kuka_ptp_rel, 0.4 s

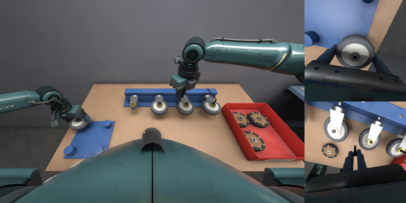R joints 97 37 -97 107 94 -86 -140, 433 -130 201, 0 0 -100, 49 -87 0, 12. L joints 96 76 -122 108 -97 63 33, 379 395 57, 1 -1 -100, 0 100 -1, 99. Torso joints 446. Base. Head 0 50. Camera 106 0 550, 64 0 -77, 0 -100 0

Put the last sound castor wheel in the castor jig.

R: PTP_REL {A1 0.00, A2 0.08, A3 0.01, A4 0.08, A5 -0.01, A6 0.02, A7 0.01}
R: GRIP(0.0)
L: PTP_REL {A1 1.61, A2 1.38, A3 1.19, A4 1.53, A5 0.53, A6 2.75, A7 -0.18}
L: GRIP(86.0)
